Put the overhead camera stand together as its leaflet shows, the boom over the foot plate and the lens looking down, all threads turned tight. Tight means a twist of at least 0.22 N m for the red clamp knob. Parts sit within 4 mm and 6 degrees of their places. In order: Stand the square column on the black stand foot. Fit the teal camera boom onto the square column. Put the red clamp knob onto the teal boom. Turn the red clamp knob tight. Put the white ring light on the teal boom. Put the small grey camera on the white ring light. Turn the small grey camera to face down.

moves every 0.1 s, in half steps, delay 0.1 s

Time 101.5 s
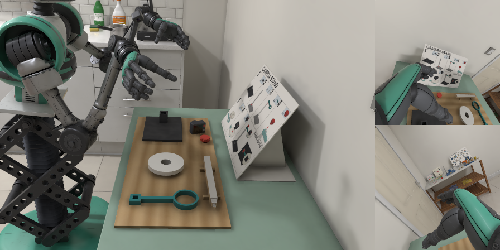C526 R487569444584534458459488410096t515488623i521606624m504606625r487607622l472604602e419633485 L486574578511546412401495485096t515512623i521394624m504394625r487393622l472396602e407615646

hold
B499496495
B495487483
B491477471
B488472465
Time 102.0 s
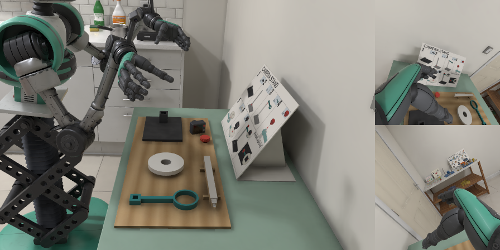C526 R483569439582534455456487411096t515488623i521606624m504606625r487607622l472604602e417633482 L487574572508545411401495489096t515512623i521394624m504394625r487393622l472396602e409615643

B490475469
B494485482
hold
hold
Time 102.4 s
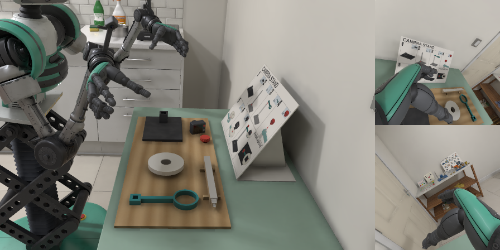C526 R471570417579535449450489414096t515488623i521606624m504606625r487607622l472604602e409633467 L484573550502546411400496496096t515512623i521394624m504394625r487393622l472396602e414615629

hold
R499500497
hold
hold
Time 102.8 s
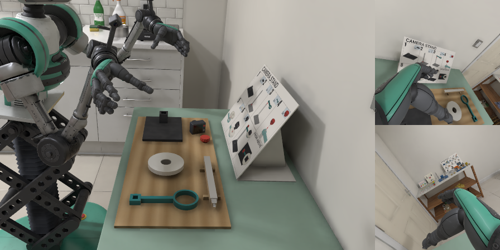C526 R473569421579534449450488414096t515488623i521606624m504606625r487607622l472604602e409633468 L485574553502546411400495496096t515512623i521394624m504394625r487393622l472396602e414615630

hold
hold
hold
hold
